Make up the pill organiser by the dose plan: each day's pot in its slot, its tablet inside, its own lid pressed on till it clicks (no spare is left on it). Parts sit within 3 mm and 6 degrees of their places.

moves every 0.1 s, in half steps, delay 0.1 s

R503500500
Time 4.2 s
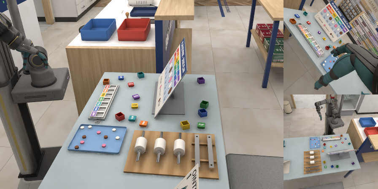C531 R375635547500600500600500507080t513490603i518589604m503590605e318603612

R503494500
R503480500e500482500
R503462500e500464500
R503446500e500450500
R503440500e501446499
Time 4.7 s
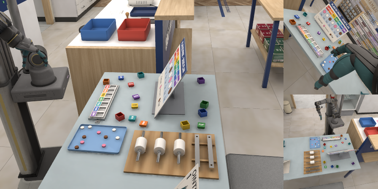C531 R375630547500600500600500507080t513490603i518589604m503590605e318598612

R503440500e503446500
R503448500e500448500
R503464500e496452501
hold
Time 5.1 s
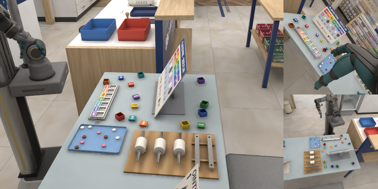C531 R375620548500600500600500507080t513490603i518589604m503590605e318588612

hold
hold
hold
hold
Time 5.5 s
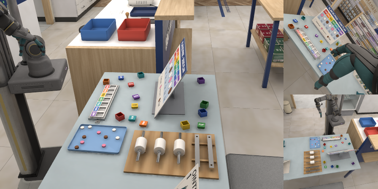C531 R375619547500600500600500507080t513490603i518589604m503590605e318587612

R529500522497500500500t500501501i500499501m500498500
R556500546496502501500t500507501i500493501m500493500
R583502573493502501500t500511501i500488501m500488500
R597502585492504500500t500514501i500490500m500488500
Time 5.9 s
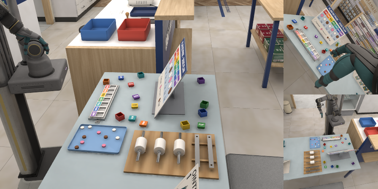C531 R383619554500600498600500507074t513496604i518582607m503583605e319585617

R604502589493504498500t500511500i500494499m500489500
R605502591493504498500t500505500i500495499m500495500
R605502591492502500500t500503500m500496500
R605502591492502500500t500505500i500498500
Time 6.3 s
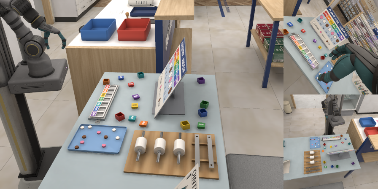C531 R401619569500600492600500504055t513505605i518573605m503574605e320583623

R607502592492502500500t500514499i500494500m500496499
R607504589492504497500t500504500i500497500m500499500
R607504589492504497500t500497500i500500499
R605504591492502497500i500503500
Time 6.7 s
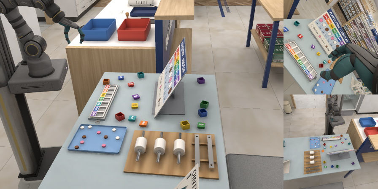C531 R417620583500599487600501502044t513513604i518569605m503571605e324581625

R604508595490502498500
R601512598489504500500
R593522602489504500500
R583532605487504498500
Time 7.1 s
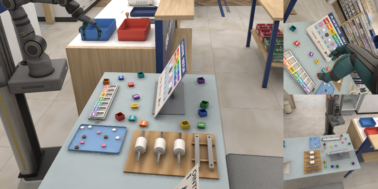C531 R438622602499598480600501499052t513507605i518572605m503572605e336578628

R565548606487504498500
R544564607486506499500
R514582598486506499500
R488596587486506499500
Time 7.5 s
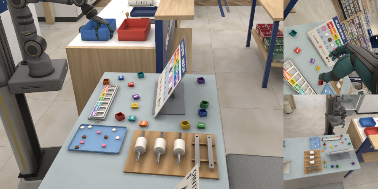C531 R446633620498596471600501496052t513507605i518572605m503572605e343577630

R471608572486506499500
R468616560486506499500
R471624545490504501500
R477630534494502500500
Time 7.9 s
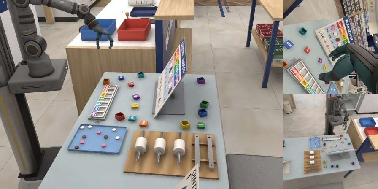C531 R441653632497593463600500493052t513507605i518572605m503572605e346577632

R483634523
R489632518
R494622511
R497606506
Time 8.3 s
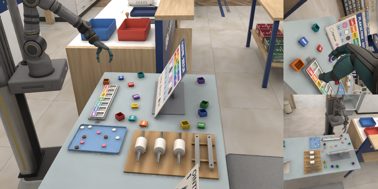C531 R439676635497592462600500492052t513507605i518572605m503572605e360578633

R499568501
R500532500
hold
R501500499
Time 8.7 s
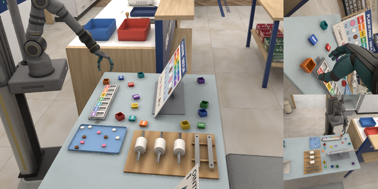C531 R439685636497593462600500492052t513507604i518572605m503572605e367580633

hold
R503504497
R502524496
R502550496500498500500t500502500i500498500m500498500
R502570496t500504500m500499500
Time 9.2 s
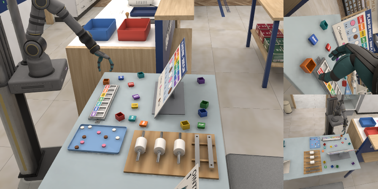C531 R439687635497593462600500492052t513507605i518572605m503572605e371581633

R501576499t500509500i500495500m500497500
R501568499t500501500i500499500m500499500
R500552500i500499500m500499500
R499530499
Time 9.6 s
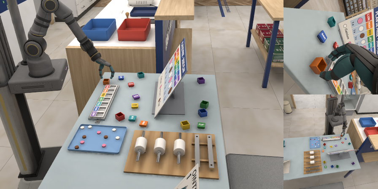C531 R439700635497593462600500493044t513512605i518569605m504570605e382587633

R499514499
hold
Rt500503500i500497500m500497500
Rt500508500i500492500m500492500
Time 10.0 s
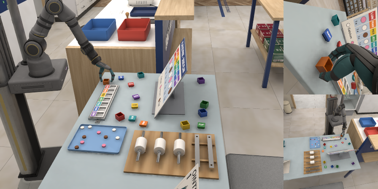C531 R439703635497593462600500493047t513510604i518569605m504570605e383588633

R501498499t500501500i500497500m500497500
Rt500506499i500497499m500498499
Rt500501500i500498500m500498500
Rt500504500i500495500m500495500
